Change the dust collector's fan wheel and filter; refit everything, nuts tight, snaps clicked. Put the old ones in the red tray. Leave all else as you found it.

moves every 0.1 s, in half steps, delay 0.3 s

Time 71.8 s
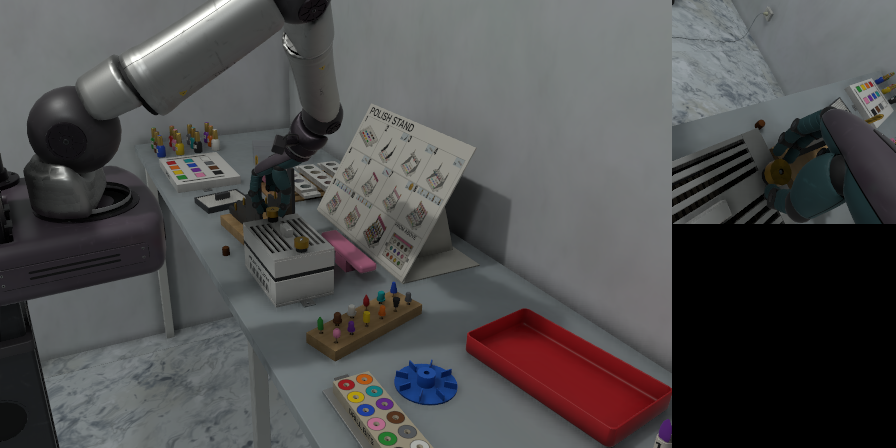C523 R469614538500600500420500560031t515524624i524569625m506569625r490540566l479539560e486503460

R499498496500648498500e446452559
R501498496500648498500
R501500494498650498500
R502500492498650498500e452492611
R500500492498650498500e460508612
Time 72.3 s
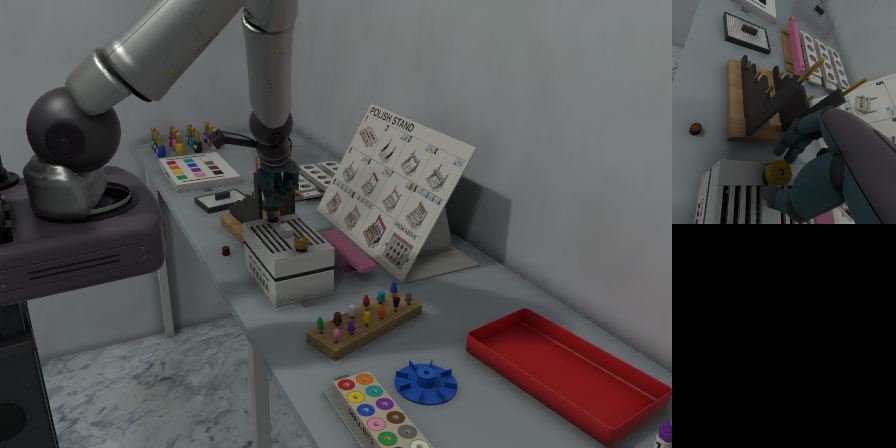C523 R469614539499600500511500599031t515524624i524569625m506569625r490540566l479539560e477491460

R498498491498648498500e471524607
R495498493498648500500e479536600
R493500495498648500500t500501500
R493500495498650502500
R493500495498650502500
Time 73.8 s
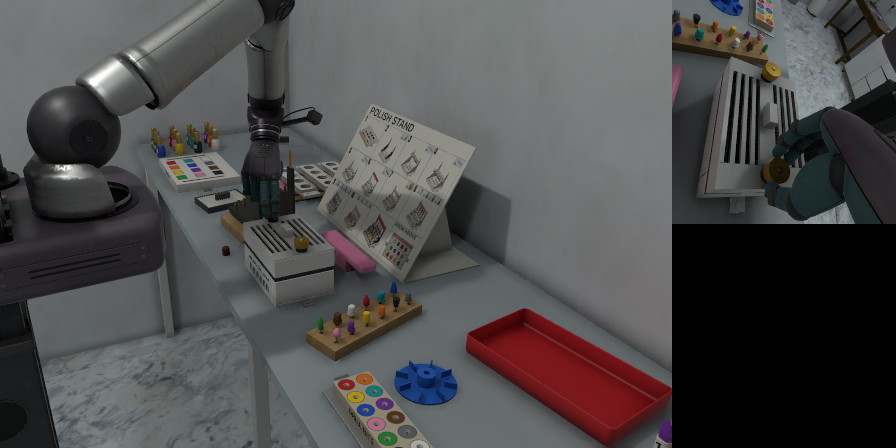C523 R469614538500600500490500401024t515527624i524566625m506566625r490540566l479539560e473508497

R498498500502498500500t501512498i499497499m500496498r500501498l500500499e507506495
R498498500502456500500t502521494i498494497m500492496r500500497l500500497e498506508
R498496498500412500500t502521493i498491496m499490495
R496494497500376500500t502522493i498490496m499489495r500500497
R496492497500360500500t501522493i499489497r500500497l501501498e456464528
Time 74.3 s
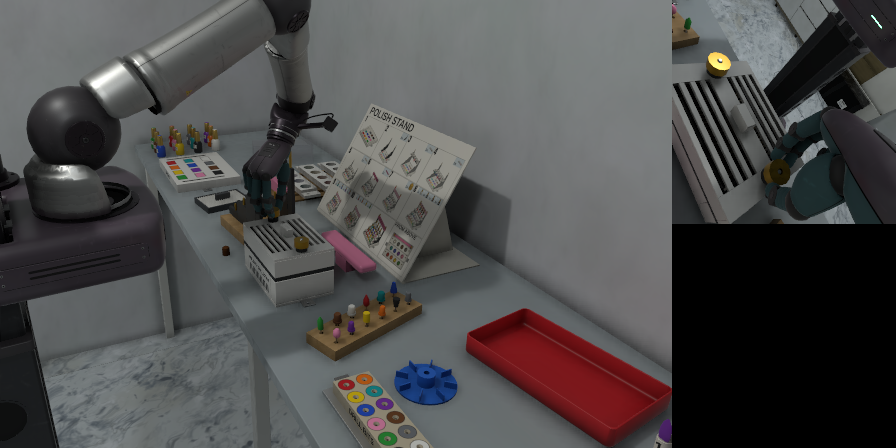C523 R469614538500600500448500414022t515527624i524563626m506564626r490540566l479539559e478511493

R496492497500354500500r500500497l501501498
R498492498500354498500t499522492r500500497l501501498
R498492498498352498500i498489496r500500497l500500498
R498492498498352498500
R499492496498352498500m500489495r500501497l500500498
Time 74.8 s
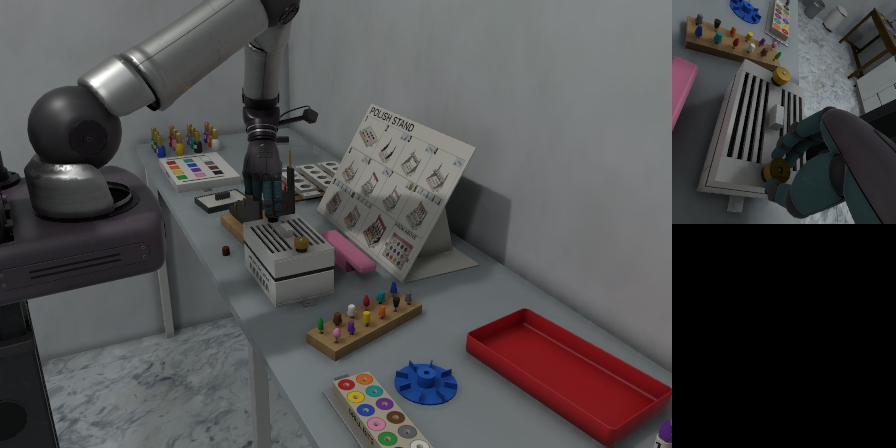C523 R469614538500600501522501402019t517529624i524563625m506563625r490540561l479540556e473507497

R499492496500354500500
R497492495500354500500
R497492495500354500500t499522493r499501499l500501499
R496492497500352498500e508454408
R497492495500352498500e516464397
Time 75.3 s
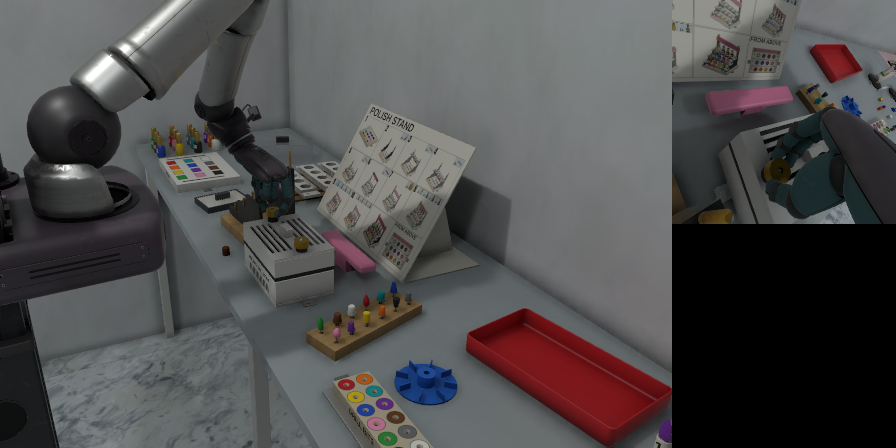C523 R469614538500600500595500468019t515529624i524563625m506563625r491541557l479540553e469497491

R497492495500354498500i499490497r500502499l500501499e523476390
R497492495500354500500e529488390
R497492495500354500500
R499492496502352500500
R499494494502354500500
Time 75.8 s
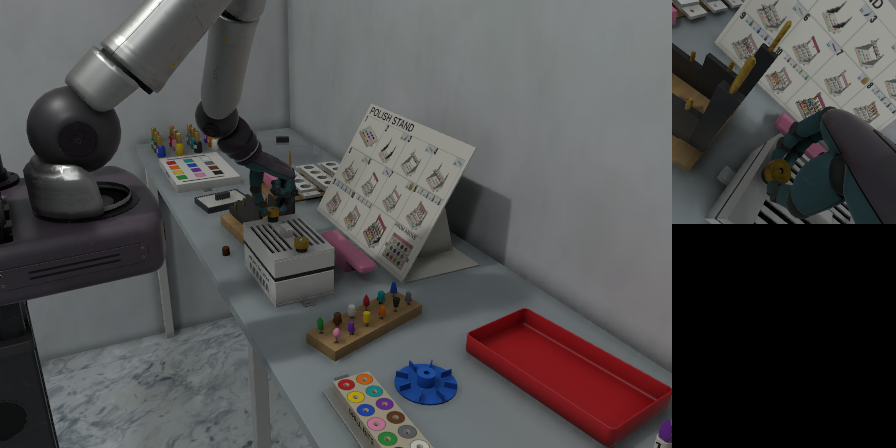C523 R469613538500600500577500564019t514529624i524562625m506563625r490542556l478542552e471489474

R502498492500354500500t503523492i498493498
R501500494500354500500e546550484
R501500494500354500500
R501500496500354500500
R501498496500354502500
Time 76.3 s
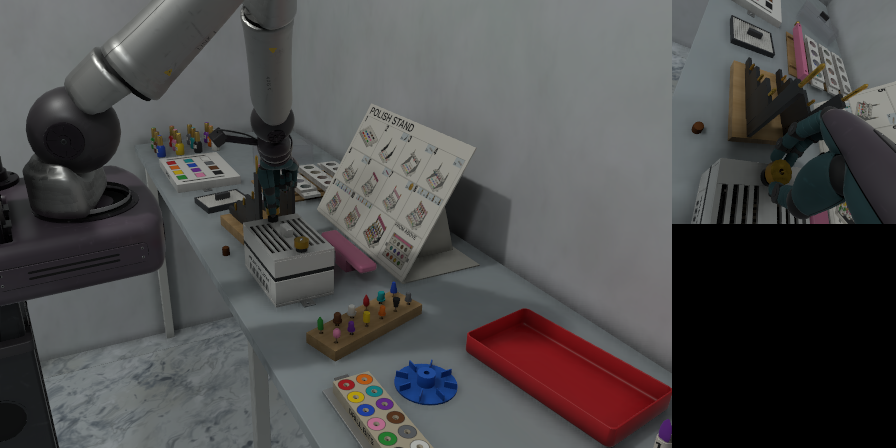C523 R469613538500600500486500599018t512528624i524560625m506563625r490543556l478542551e478491457

R500498498500354502500
R500498498498354502500e515562592
R500498498498356500500t504522493i499491497m499487495
R498498500498362500500
R498498500498400500500
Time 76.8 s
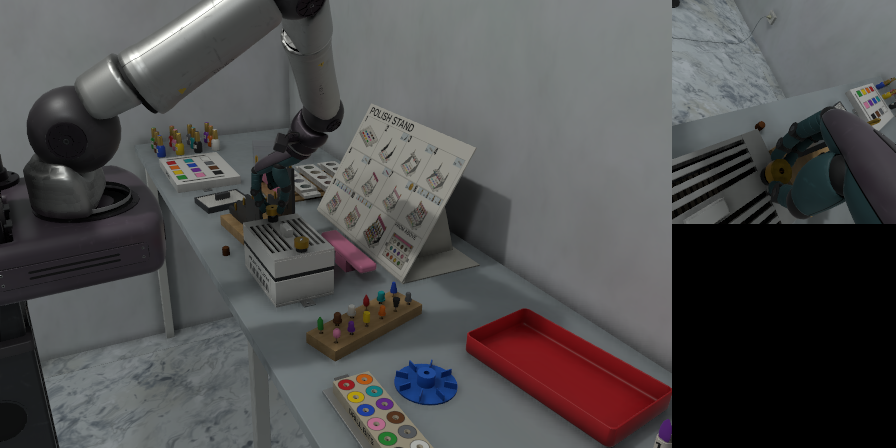C523 R469613538500600501408500539018t512529624i524561625m506564625r490543556l478542551e487504464

hold
hold
R498498498500494500500
Rt502515496i498495498m500491496
hold
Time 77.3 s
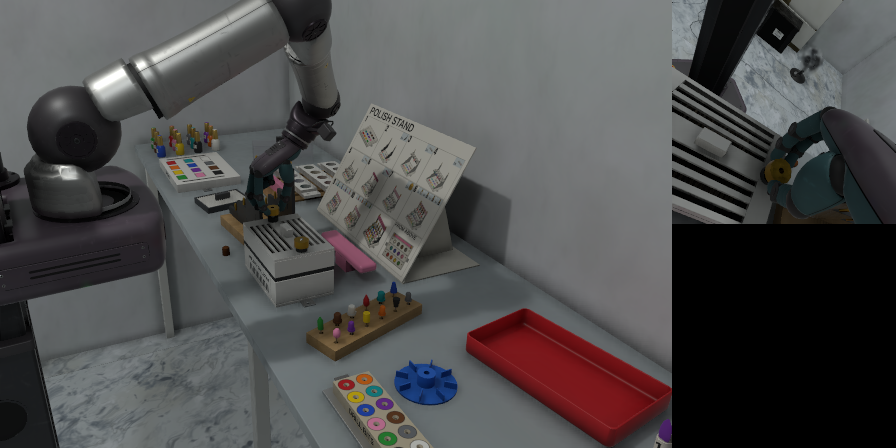C523 R469613538500600500409500459018t514529624i524561625m506563625r490543556l478542551e486512480

hold
R498496498500546500500t501515495
R498494498500592500500
R498494498502630500500
R498492498502642500500t500517495i499494498
